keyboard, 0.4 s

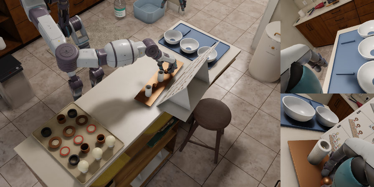R 160 1224 1181, 0 100 0, 99 0 16, 18, tips 22 39 153, 33 77 154, 9 78 153. L 223 1072 1638, 0 100 -1, -99 0 14, 119, tips 22 14 152, 34 -130 153, 9 -130 155. Camera 1267, 0 78 63, 100 0 0

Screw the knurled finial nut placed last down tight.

R> d1 f1 w1 e34 x17 thumb 1 4 -1 index 0 -2 -1 middle 0 -2 -1
